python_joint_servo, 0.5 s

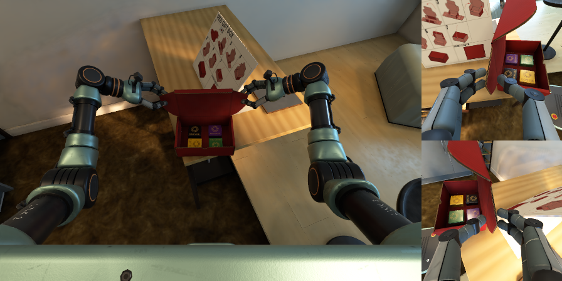R joints 37 9 67 61 -87 6, 654 -130 1006, 23 79 -57, 97 -17 17, 18, tips 0 -18 145, 12 17 147, -12 17 147. L joints 34 15 69 66 -87 7, 647 179 1005, 27 -77 -57, -96 -21 -17, 18, tips 0 18 146, 12 -17 147, -12 -17 147. Torso joints 784. Base. Head 0 57. Camera 125 0 1531, 54 0 -84, 0 -100 0
right.servo_j([0.641, 0.163, 1.163, 1.061, -1.527, 0.113])
right.gripper.move(0.018)
right.move_thumb(0.000, -0.018, 0.145)
right.move_index(0.012, 0.017, 0.147)
right.move_middle(-0.012, 0.017, 0.147)
left.servo_j([0.596, 0.269, 1.209, 1.149, -1.518, 0.129])
left.gripper.move(0.018)
left.move_thumb(0.000, 0.018, 0.146)
left.move_index(0.012, -0.017, 0.147)
left.move_middle(-0.012, -0.017, 0.147)
torso.move(0.784)
base.move(0.000, 0.000, 0.000)
head.move(0.000, 0.999)

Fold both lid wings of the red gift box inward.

right.servo_j([0.574, 0.171, 1.255, 1.084, -1.484, 0.218])
right.gripper.move(0.001)
right.move_thumb(0.000, -0.009, 0.145)
right.move_index(0.012, 0.007, 0.147)
right.move_middle(-0.012, 0.007, 0.147)
left.servo_j([0.530, 0.285, 1.292, 1.183, -1.464, 0.231])
left.gripper.move(0.001)
left.move_thumb(0.000, 0.009, 0.146)
left.move_index(0.012, -0.007, 0.147)
left.move_middle(-0.012, -0.009, 0.147)
head.move(-0.001, 0.999)
